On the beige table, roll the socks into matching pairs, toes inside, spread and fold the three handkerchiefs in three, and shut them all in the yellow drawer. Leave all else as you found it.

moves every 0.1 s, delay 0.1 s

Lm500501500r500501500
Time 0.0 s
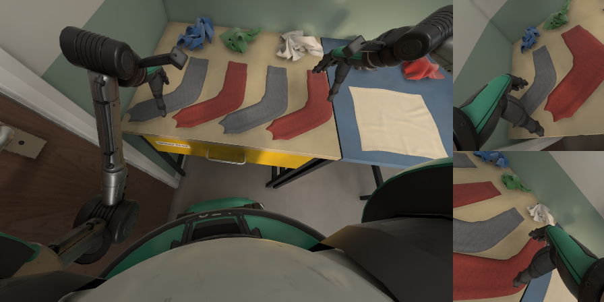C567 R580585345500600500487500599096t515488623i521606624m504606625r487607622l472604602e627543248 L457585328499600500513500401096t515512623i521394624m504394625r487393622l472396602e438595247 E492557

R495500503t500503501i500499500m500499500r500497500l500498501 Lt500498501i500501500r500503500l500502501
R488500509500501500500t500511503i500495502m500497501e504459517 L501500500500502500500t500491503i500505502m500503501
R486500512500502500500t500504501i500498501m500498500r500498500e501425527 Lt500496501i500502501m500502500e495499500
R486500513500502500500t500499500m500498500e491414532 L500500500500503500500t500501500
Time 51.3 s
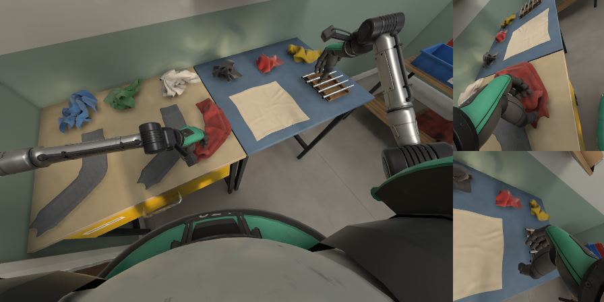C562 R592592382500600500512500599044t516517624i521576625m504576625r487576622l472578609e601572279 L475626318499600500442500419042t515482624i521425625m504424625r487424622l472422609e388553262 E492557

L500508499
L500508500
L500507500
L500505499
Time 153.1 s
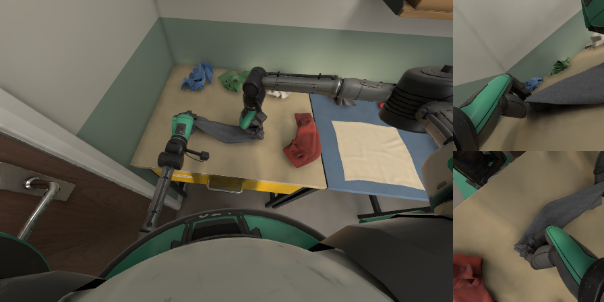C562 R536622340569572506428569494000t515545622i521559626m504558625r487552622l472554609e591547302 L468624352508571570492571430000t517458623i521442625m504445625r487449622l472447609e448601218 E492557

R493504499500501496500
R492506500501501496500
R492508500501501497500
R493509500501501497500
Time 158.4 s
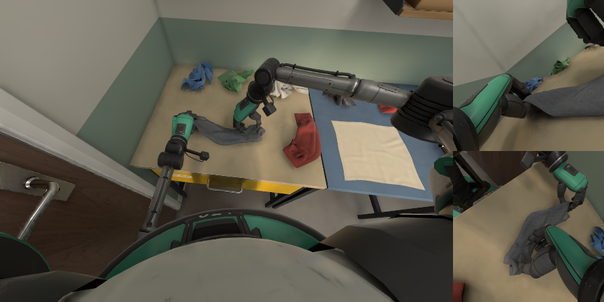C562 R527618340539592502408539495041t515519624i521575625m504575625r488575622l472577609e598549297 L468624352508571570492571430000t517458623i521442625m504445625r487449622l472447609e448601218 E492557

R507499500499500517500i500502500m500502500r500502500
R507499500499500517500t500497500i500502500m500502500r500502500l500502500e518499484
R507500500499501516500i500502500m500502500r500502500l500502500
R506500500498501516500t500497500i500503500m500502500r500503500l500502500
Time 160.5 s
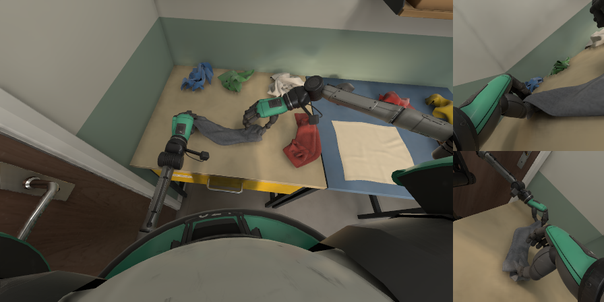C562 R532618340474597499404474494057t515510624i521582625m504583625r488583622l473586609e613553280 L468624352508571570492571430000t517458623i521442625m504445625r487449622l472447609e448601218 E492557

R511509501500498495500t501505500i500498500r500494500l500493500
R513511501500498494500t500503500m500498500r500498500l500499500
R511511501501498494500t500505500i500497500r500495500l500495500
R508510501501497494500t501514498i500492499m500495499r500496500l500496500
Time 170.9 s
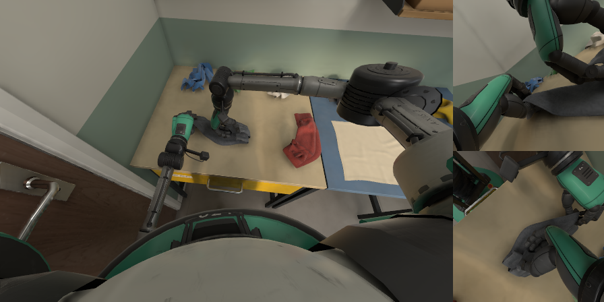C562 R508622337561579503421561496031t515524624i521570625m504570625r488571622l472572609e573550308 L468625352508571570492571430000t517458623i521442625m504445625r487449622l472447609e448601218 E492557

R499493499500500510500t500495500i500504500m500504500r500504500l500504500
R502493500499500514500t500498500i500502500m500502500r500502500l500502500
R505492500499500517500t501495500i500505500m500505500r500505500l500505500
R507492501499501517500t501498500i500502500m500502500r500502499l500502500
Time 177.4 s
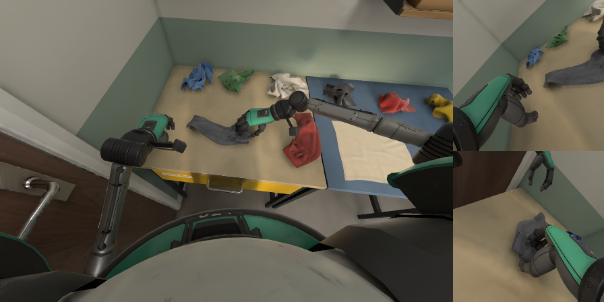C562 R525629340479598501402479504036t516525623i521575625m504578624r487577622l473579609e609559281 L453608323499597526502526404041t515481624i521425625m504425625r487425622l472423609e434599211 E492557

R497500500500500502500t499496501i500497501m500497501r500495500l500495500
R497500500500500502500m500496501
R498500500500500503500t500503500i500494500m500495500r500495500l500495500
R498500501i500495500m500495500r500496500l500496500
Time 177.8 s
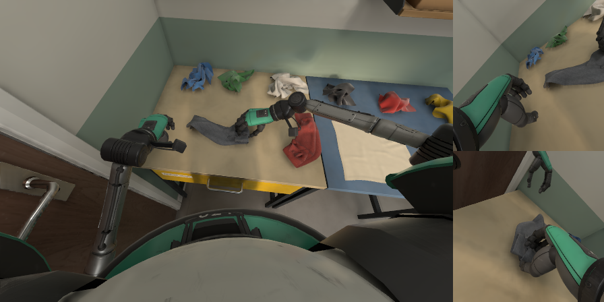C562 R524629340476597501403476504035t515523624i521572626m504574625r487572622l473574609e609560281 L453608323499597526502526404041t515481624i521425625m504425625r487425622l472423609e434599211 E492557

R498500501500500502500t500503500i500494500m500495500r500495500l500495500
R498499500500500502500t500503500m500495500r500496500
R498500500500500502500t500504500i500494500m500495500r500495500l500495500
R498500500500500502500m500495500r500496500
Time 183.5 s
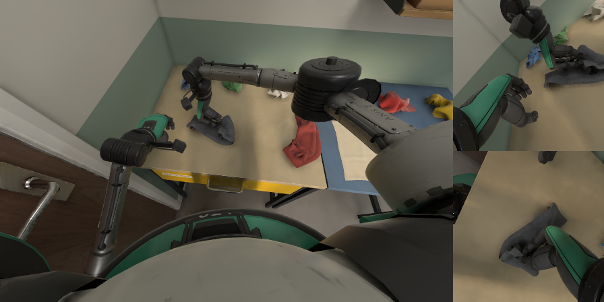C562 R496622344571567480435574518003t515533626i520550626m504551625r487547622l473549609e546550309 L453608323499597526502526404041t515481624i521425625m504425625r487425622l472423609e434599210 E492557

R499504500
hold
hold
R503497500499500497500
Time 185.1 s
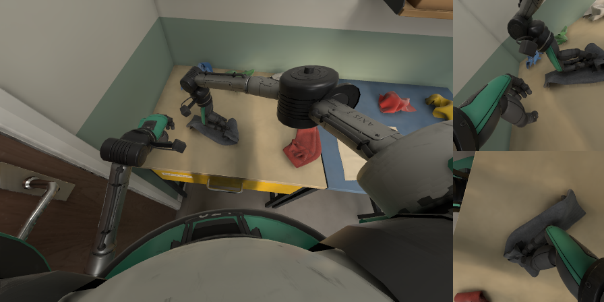C562 R502625342581553476449585515003t515533626i520550626m504551625r487547621l473549609e540552307 L453608323499597526502526404041t515481624i521425625m504425625r487425622l472423609e434599210 E492557

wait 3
R500499500t502520493i500492497m500497499r500502500l499502500
Rt501512496i501499499m500502500r500506500l498507500
Rt501505498i501507500m500506500r500507500l499509500
Rt500503499i500509501m500506500r500508500
Ri500505499m500504500r500506500l500505500
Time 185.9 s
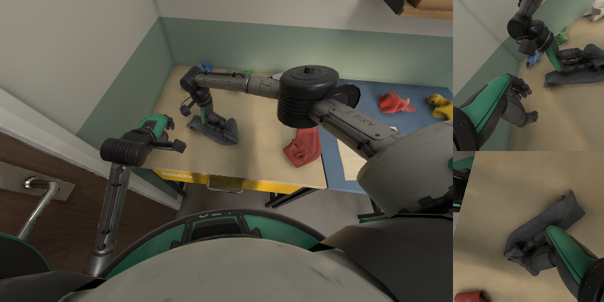C562 R502625342581553476449585515006t515535625i521556626m504555625r487553621l472556609e540552307 L453608323499597526502526404041t515481624i521425625m504425625r487425622l472423609e434599210 E492557

Rm500503500l501503500
R499499500t500498499i500503498m500504500r500505500l501505500
Rt500499499i500501500m500501500r500502500l501502500
R499498501t500494499i500504500m500505500r500506500l500506500
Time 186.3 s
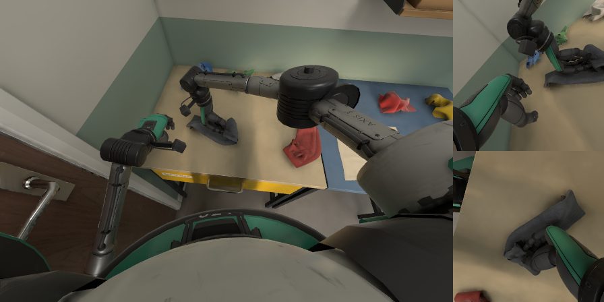C562 R501625342581553476449585515010t515535624i521560625m504560625r487559621l473562609e539552307 L453608323499597526502526404041t515481624i521425625m504425625r487425622l472423609e434599210 E492557

R499498501t500496500i500502500m500502500r500503500l500503500
R498498501t500493500i500506500m500506500r500507500l500507500
R498498500t500497501i500503501m500503501r500503500l500503500
R497497501501500502500t500495500i500505500m500505500r500505500l500505500
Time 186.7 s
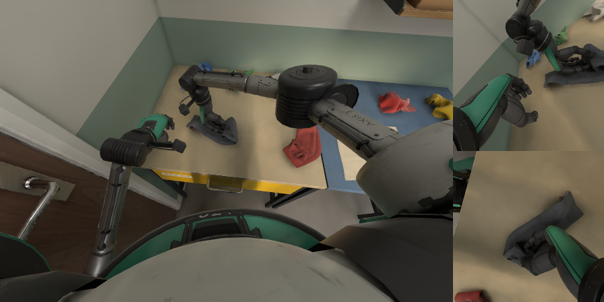C562 R501624343581553476449585515021t515529624i521565625m504564625r487565621l473567609e539551307 L453608323499597526502526404041t515481624i521425625m504425625r487425622l472423609e434599210 E492557

R495496501501500504500t500498500i500502500m500502500r500502500l500502500
R493495502502500506500t500496500i500504500m500504500r500504500l500504500
R491495503502500506500t500498500i500502500m500502500r500502500l500502500
R490495503502500506500t500496500i500503500m500504500r500503500l500503500
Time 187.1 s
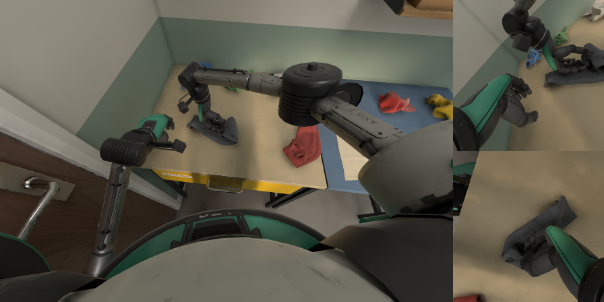C562 R498622343578558477444581517029t515525624i521569625m504568625r487569621l472571609e540551308 L453608323499597526502526404041t515481624i521425625m504425625r487425622l472423609e434599210 E492557

R490495503501500506500t500499500m500502500
R492495502501500506500t500497500i500503500m500504500r500503500l500503500e505494503
R494494502502501506500m500502500e509494503
R498494501503501509500t500496500i500504500m500504500r500504500l500504500e521496505
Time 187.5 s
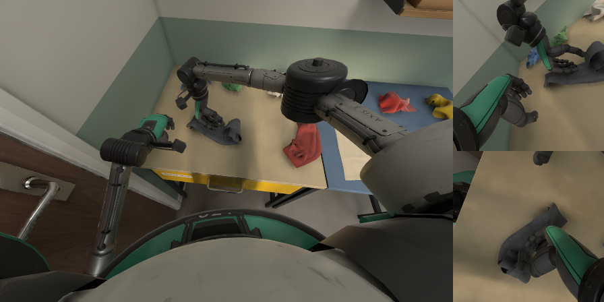C562 R494621345573565478438576518035t515522624i521572625m504572625r487572621l472574609e542549309 L453608323499597526502526404041t515481624i521425625m504425625r487425622l472423609e434599210 E492557

R501494500504501513500t500498500i500502500m500501500r500502500l500502500
R503493499505500516500t501495500i500504500m500504500r500504500l500504500
R504492498505501516500t501498500i500501500m500501500r500501500l500501500
R504492498504501516500t500495500i500505500m500505500r500504500l500505500
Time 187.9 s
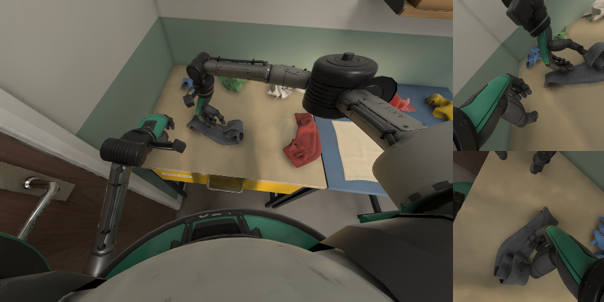C562 R494619345560578483425562523042t515518624i521575625m504576625r487576621l472578609e553548310 L453608323499597526502526404041t515481624i521425625m504425625r487425622l472423609e434599210 E492557

R505493498504501516500t500498500i500502500m500501500r500501500l500502500
R505493499505501517500t500495500i500505500m500505500r500505500l500505500
R507493498505501516500t500499500i500501500m500501500r500502500l500501500
R508493497505501516500t500495500i500505500m500505500r500505500l500505500
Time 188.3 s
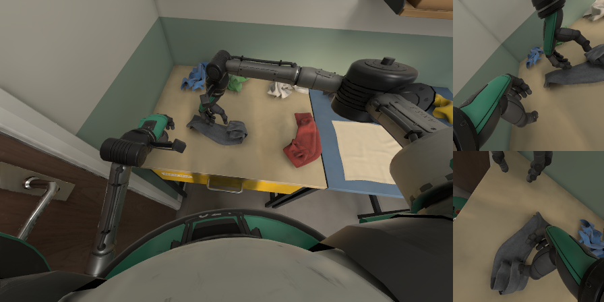C562 R495616345540591488413542528050t515514624i521580625m504579625r487580621l472582609e570549309 L453608323499597526502526404041t515481624i521425625m504425625r487425622l472423609e434599210 E492557

R509492498505501516500t500499500i500501500m500501500r500501500l500501500
R510492497504501516500t500495500i500505500m500505500r500505500l500505500
R511492497504500516500t500499500i500501500m500501500r501501500l500500499
R513493496504500516500t500494500i500505500m500506500r501506500l501504500e535500481
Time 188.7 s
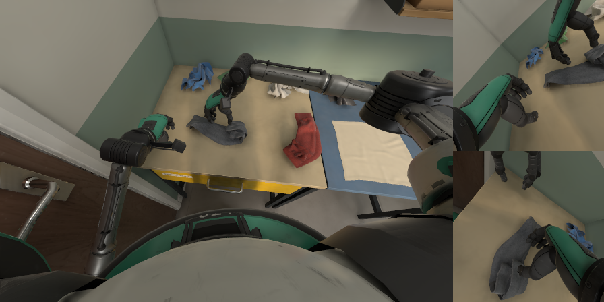C562 R498613344519598494407519531057t515511624i521583625m504583625r487584621l472587610e585551304 L453608323499597526502526404041t515481624i521425625m504425625r487425622l472423609e434599210 E492557

R514493497505501516500m500504500r500504500
R510494498503501511500l500504500
R505498498501500505500
hold
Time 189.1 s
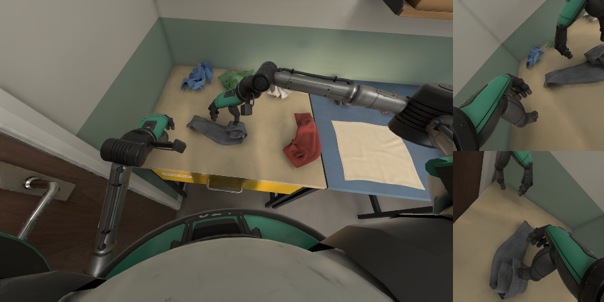C562 R502611343500600500405500532066t515506624i521587625m504587625r487588621l473590609e597551297 L453608323499596526502526404041t515481624i521425625m504425625r487425622l472423609e434599211 E492557

hold
R511503499500498502500
R524505497501497504500t500501500m500499500r500499500l500501500
R531507495501496505500
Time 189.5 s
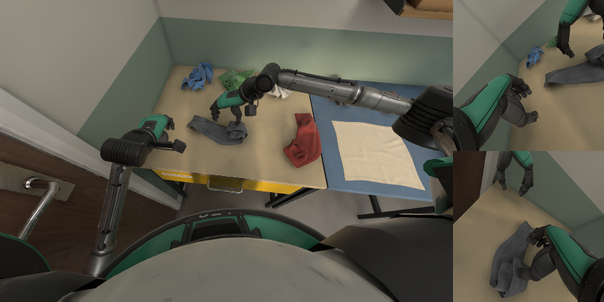C562 R505612343498600500405498530066t515506624i521587625m504587625r487588621l473589609e599551295 L453608323499597526502526403041t515481624i521425625m504425625r487425622l472423609e434599210 E492557

R529507495501495505500i500499500
R526508496501495505500l500499500
R524508497501495504500t500501500
R521508498501495504500
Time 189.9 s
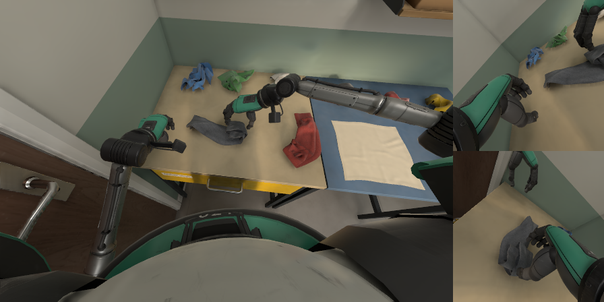C562 R516615341491600502403491524065t515507624i521586625m504587625r487587621l473589609e608551287 L453608323499597526502526404041t515481624i521425625m504425625r487425622l472423609e434599210 E492557

R517508498501495505500t500502500r500499500
R512509498501495505500t500501500m500499500
R508508499501496504500
R504509499500497503500
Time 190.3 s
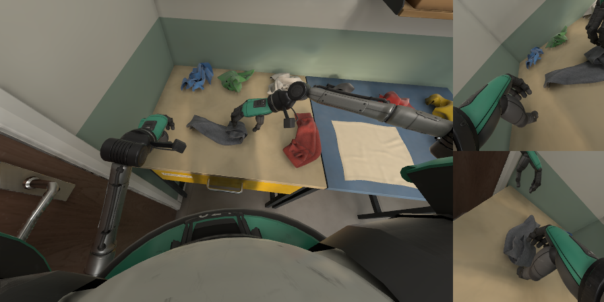C562 R522618340485599503403484516063t515508624i521586625m504586625r487586621l473588609e611552282 L453608323499597526502526404041t515481624i521425625m504425625r487425622l472423609e434599211 E492557

R501509500
R500509500
R500509500
R500509499
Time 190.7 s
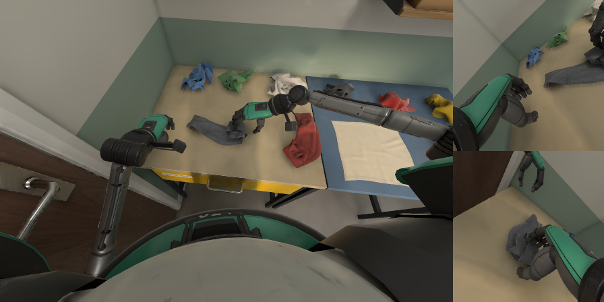C562 R523622340483598502403482515063t515508624i521586625m504586625r487586621l473588609e611554282 L453608323499597526502526404041t515481624i521425625m504425625r487425622l472423609e434599210 E492557

R500510500
R500510500
R500510500
R500510500
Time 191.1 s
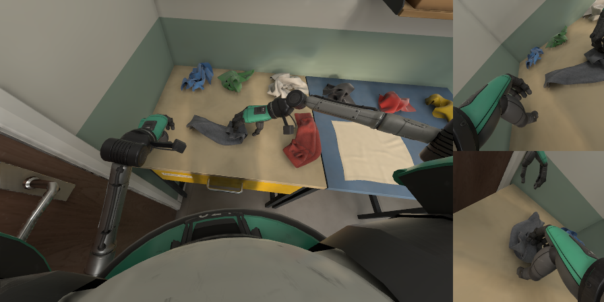C562 R522626340483598502403482515063t515508624i521586625m504586625r487586621l473588609e610556282 L453608323499597526502526404041t515481624i521425625m504425625r487425622l472423609e434599210 E492557

R500510500
R500507500e499499502
Re500497502
R500500500
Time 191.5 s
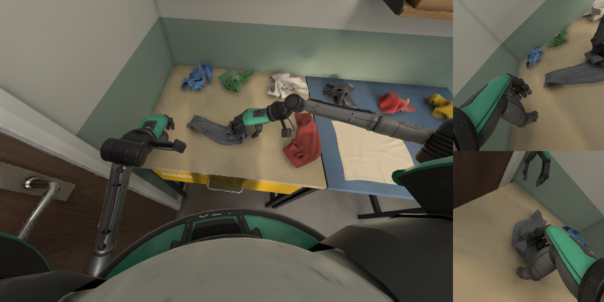C562 R522629340483598503403482515063t515508624i521586625m504586625r487586621l473588609e609557282 L453608323499597526502526404041t515481624i521425625m504425625r487425622l472423609e434599211 E492557

hold
Rt500503500i500497500m500497500r500497500l500497500
R498500500t500504500i500498500m500499500r500494500l500494500
R497500500500500501500t500510500i499496500m500498500
R496499501501500502500t501515499i499493500m500496500r500496500l500496500
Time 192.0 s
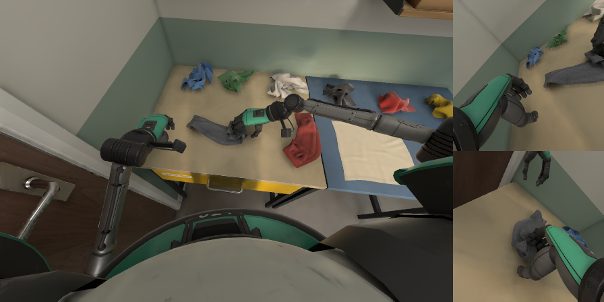C562 R522629340483598502403482515058t515511624i521584625m504584625r487582621l473584609e609557283 L453608323499597526502526404041t515481624i521425625m504425625r487425622l472423609e434599211 E492557

R496499501501500503500t500501500i500498500m500498500
R496499501t500499500i500495500m500495500r500497500l500497500
R497500500500500502500t500499500i500499500m500499500r500495500l500496500
R497500500500500502500t500508500i500496500m500498500
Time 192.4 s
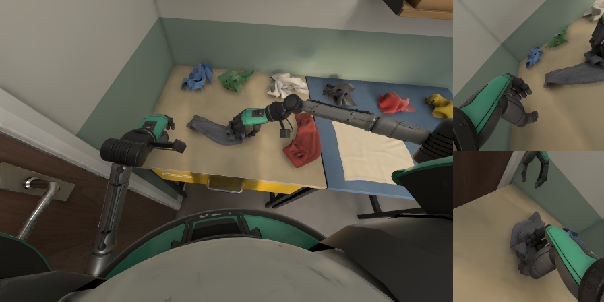C562 R520629341479598503403479514047t515517624i521579625m504580625r487579621l473580609e609558282 L453608323499597526502526404041t515481624i521425625m504425625r487425622l472423609e434599211 E492557

R497500500500500503500t500503500i500496500m500496500r500496500l500496500
R497499501t500503500i500495500m500495500r500496500l500496500
R497499501500500502500t500502500i500495500m500495500r500495500l500495500
R498499500501500502500i500495500m500495500r500495500l500495500
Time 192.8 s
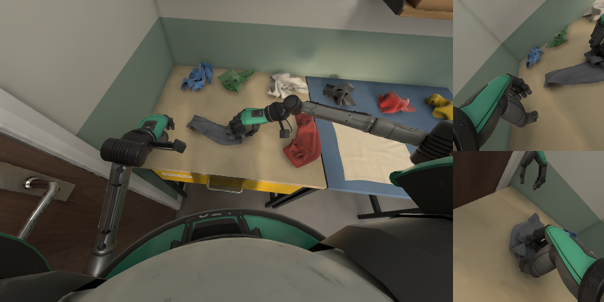C562 R519629341476597503404476514038t515522624i521574625m504575625r487573621l473575609e608559282 L453608323499597526502526404041t515481624i521425625m504425625r487425622l472423609e434599210 E492557

R498500500501500503500t500503500i500495500m500495500r500495500l500495500
R498500500t500503500i500495500m500495500r500496500l500496500
R498500500500500502500t500503500i500495500m500495500r500495500l500495500
R498499500500500502500t500503500i500495500m500495500r500496500l500496500
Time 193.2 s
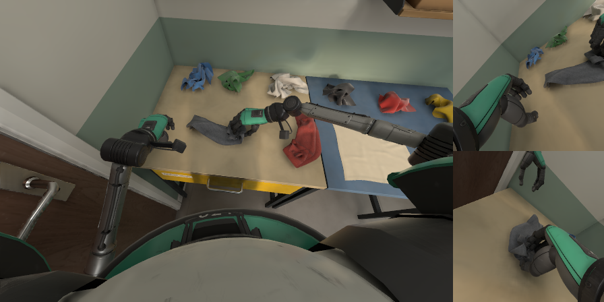C562 R518629341473596504405473514029t515525624i521568625m504569625r487567622l473569609e608560282 L453608323499597526502526404041t515481624i521425625m504425625r487425622l472423609e434599211 E492557

R499499500500500502500t500503500i500495500m500495500r500495500l500495500
R499500500500500502500t500504500i500495500m500495500r500496500l500496500
R499500500501500502500t500506500i500494500m500495500r500495500l500495500
R499500500501500503500t500504500i500494500m500495500r500496500l500496500
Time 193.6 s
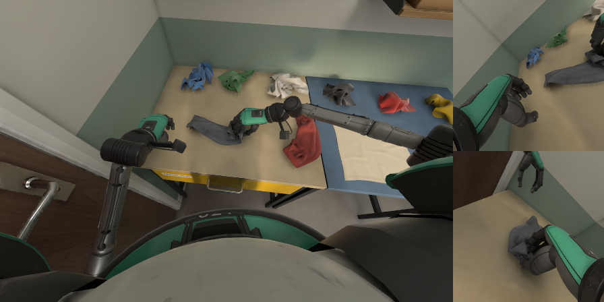C562 R518629341470595504406470514019t516529624i521562626m504563625r487562622l472563609e608560281 L453608323499597526502526404041t515481624i521425625m504425625r487425622l472423609e434599210 E492557

Rt499504500i500494500m500495500r500495500l500495500
R500501500500500502500t499504500i500494500m500495500r500495500l500495500
R500500500500500502500t500505500i500493500m500494500r500495500l500495500
Rt500505500i500493499m500494500r500494500l500495500
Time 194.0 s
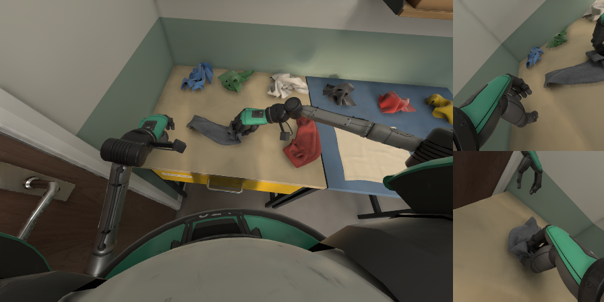C562 R517629341467594505407467514010t515532625i521556626m504558626r487556622l472557609e608562280 L453608323499597526502526404041t515481624i521425625m504425625r487425622l472423609e434599211 E492557

Rt500506500i500491498m500493499r500494500l500495500
Rt500504500m500492499r500494500l500494500
Rt500503499m500492499r500495499
Rt501509498i499496499m500497498
